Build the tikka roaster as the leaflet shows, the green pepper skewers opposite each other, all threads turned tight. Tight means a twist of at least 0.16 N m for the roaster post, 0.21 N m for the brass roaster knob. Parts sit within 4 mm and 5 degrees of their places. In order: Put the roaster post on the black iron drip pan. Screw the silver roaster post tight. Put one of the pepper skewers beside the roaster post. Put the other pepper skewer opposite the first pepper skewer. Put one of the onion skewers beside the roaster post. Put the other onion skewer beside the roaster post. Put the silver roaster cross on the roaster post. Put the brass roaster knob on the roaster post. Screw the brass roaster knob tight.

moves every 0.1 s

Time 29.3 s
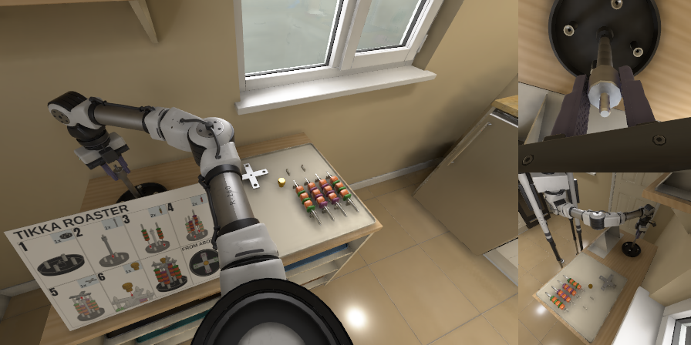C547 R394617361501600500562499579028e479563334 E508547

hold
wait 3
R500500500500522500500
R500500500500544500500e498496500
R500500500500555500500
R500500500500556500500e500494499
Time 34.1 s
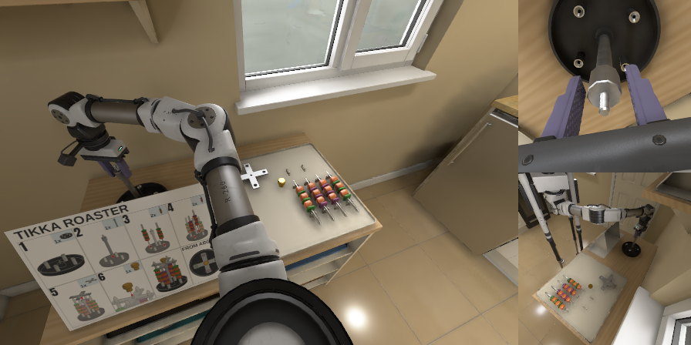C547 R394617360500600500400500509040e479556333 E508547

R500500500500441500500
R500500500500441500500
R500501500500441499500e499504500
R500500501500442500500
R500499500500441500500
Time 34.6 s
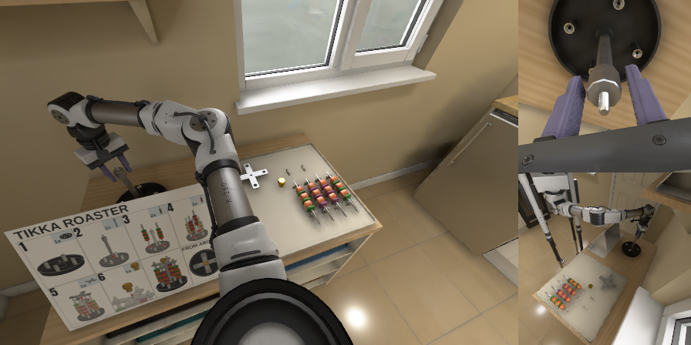C547 R394617360501600500442501418040e479558333 E508547

R501500500500441500500e501505501
R500500500500441500500
R500500500500442500500e501501500
R499501500500441500500
R500500500500441500500
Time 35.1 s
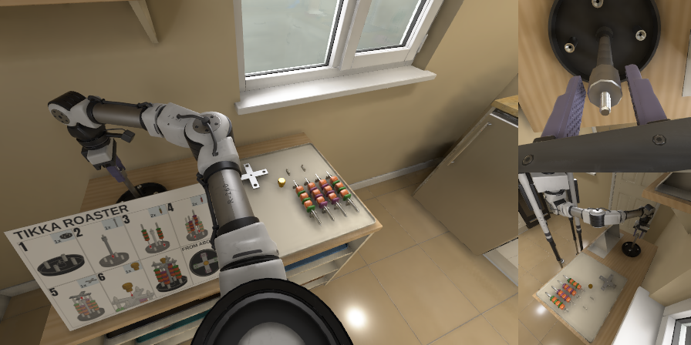C547 R394617361501600500551500414040e479560334 E508547

R500501500500441500500e499504501
R500500500500441500500
R500500500500441500500e500501500
R500500500500442500500
R500500500500442500500e501501500
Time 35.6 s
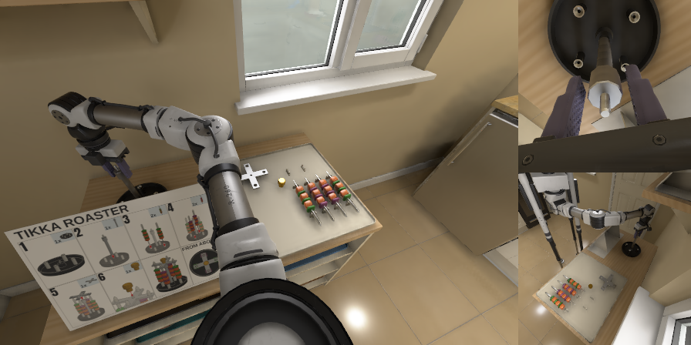C547 R394617361501600500600499501040e479562334 E508547

R500500500500441500500
R500500500500445500500
R500500500500464500500e501501500
hold
hold
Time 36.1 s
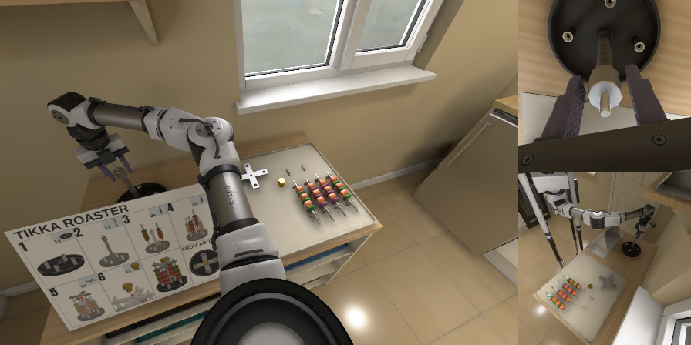C547 R394617361501600500573499568040e479563334 E508547

R500500500500500500460
hold
hold
hold
hold
hold
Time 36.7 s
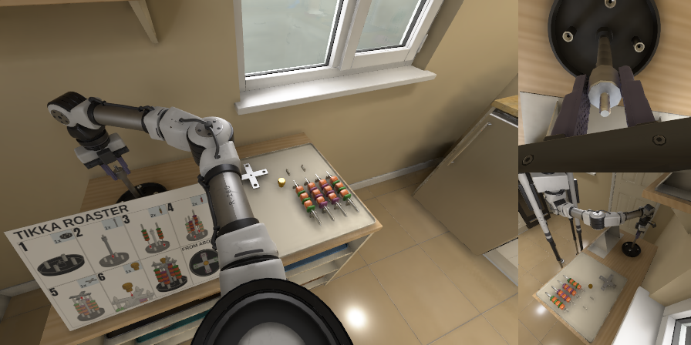C547 R394617361501600500573499568028e479563334 E508547

R500500500500504500500
R500500500500523500500
R500500500500545500500e499499500
R500500500500557500500e501496499
R500500500500559500500
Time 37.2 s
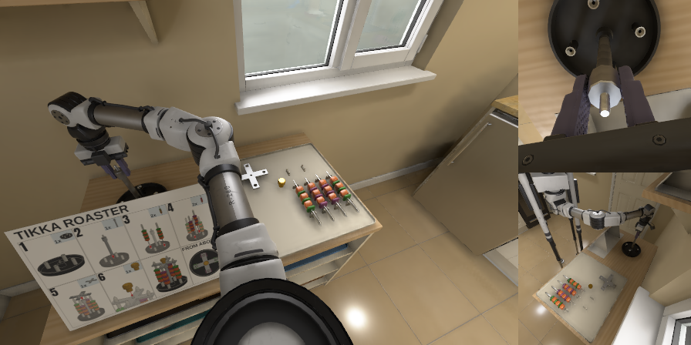C547 R394617361501600500595499532028e479563334 E508547

R500500500500558500500e499498500
R500500500500558500500e499496500
R500500500500559500500
R499500500500559500500e500496499
R499500500500559500500
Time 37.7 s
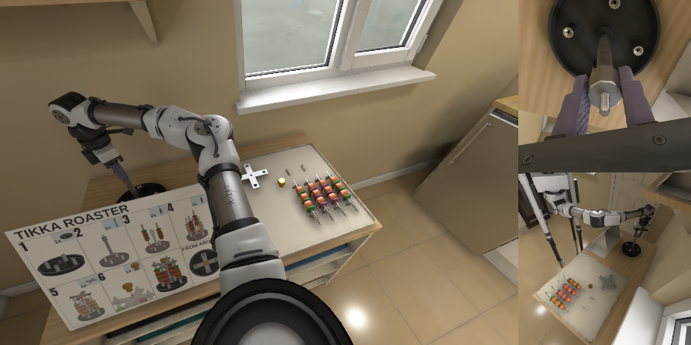C547 R394617361501600500568499427028e479561334 E508547

R499500500501559500500e500495499
R499500500501559500500
R499500500501559500500e499495499
R499500500500559500500
R499500500500559500500e498494499
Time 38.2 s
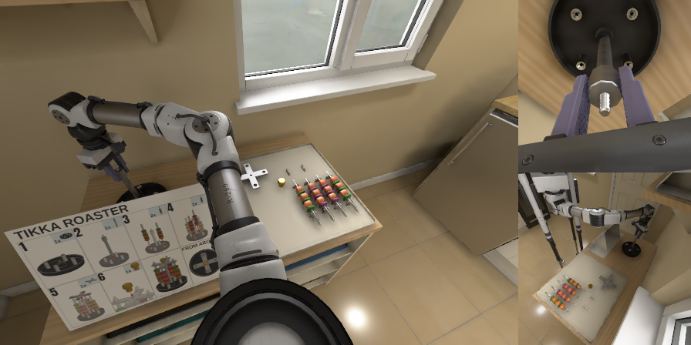C547 R394617360501600500471500404028e479559333 E508547

R499500500501559500500
R499500500501559500500e500492498
R499500501500559500500
R499500501500559500500e499493498
R499500501500558500500
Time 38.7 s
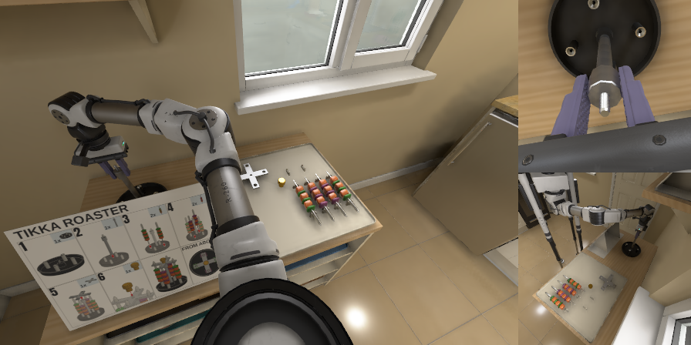C547 R394617360501600500402500478028e479556333 E508547

R500500501500558500500
R500500501500559500500e499492498
R500500500500559500500
R500500500500559500500
R500500500500555500500e499493498
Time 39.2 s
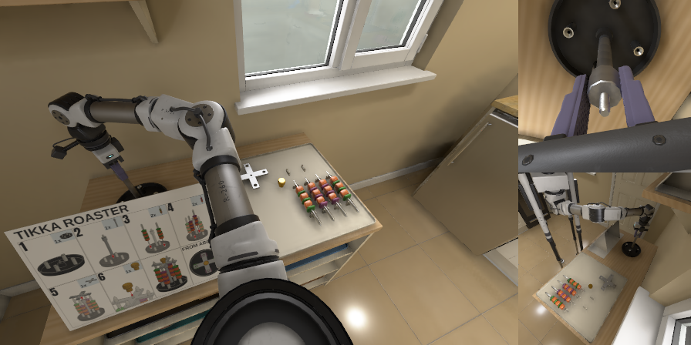C547 R394617360500600500432500573028e479554332 E508547

R500500500500536500500
R500500500500515500500
hold
hold
R500500500500499500512
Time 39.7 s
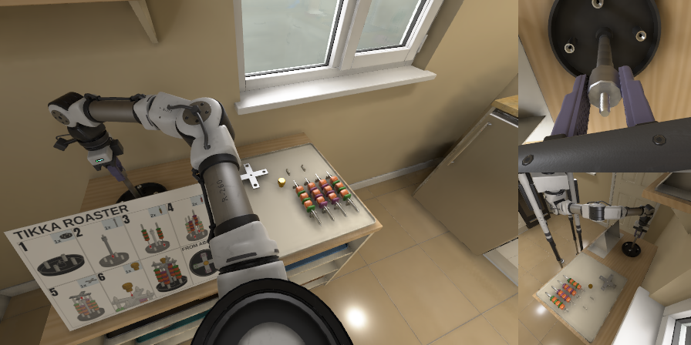C547 R394617360500600500459500591028e479552332 E508547

hold
hold
hold
R500500500500497500500
R500500500500477500500
